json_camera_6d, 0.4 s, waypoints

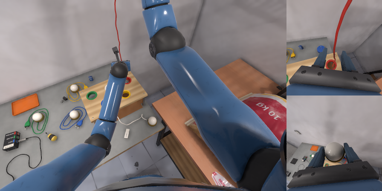R -151 -458 460, -65 -12 75, 63 -64 44, 61. L -123 -191 830, -7 -39 92, 100 -7 5, 46. Base. Head -8 55. Camera 1733, 0 -57 -82
{"right": {"position": [-0.151, -0.458, 0.460], "rotation": [-0.426, -0.760, -0.491, 0.627, -0.640, 0.444], "gripper": 0.061}, "left": {"position": [-0.123, -0.191, 0.830], "rotation": [-0.048, -0.918, -0.394, 0.996, -0.072, 0.048], "gripper": 0.046}, "base": [0.000, 0.000, 0.000], "head": [-0.139, 0.959]}

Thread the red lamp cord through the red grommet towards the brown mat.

{"right": {"position": [-0.151, -0.458, 0.459], "rotation": [-0.426, -0.759, -0.492, 0.627, -0.640, 0.444], "gripper": 0.052}, "left": {"position": [-0.126, -0.211, 0.841], "rotation": [-0.048, -0.918, -0.393, 0.996, -0.072, 0.047], "gripper": 0.000}, "base": [0.000, 0.000, 0.000], "head": [-0.139, 0.958]}
